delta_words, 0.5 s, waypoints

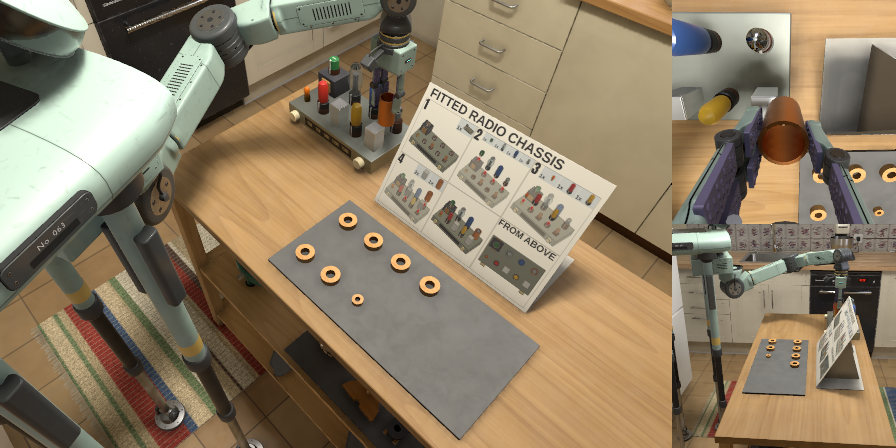R 118 709 941, 0 100 -1, 68 0 -74, 37. Base. Camera 908, 0 77 63, 100 0 0

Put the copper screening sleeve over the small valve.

R right 37 up 3 away 74 tipaway 1 close 9 B500500500
